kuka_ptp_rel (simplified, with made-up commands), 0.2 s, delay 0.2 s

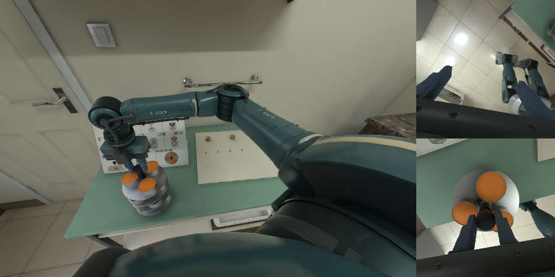R joints 86 16 -86 90 -94 93 103, 456 -15 220, 0 0 -100, -49 -87 0, 30. L joints 22 135 0 107 138 -100 12, 277 401 502, 0 0 -100, 0 -100 0, 110. Torso joints 419. Base. Head -34 41. Camera 99 -47 595, 62 -42 -66, -56 -83 0

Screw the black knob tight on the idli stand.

R: PTP_REL {A1 -0.16, A2 -0.01, A3 0.20, A4 0.02, A5 -0.17, A6 0.16, A7 9.56}
R: GRIP(0.0)
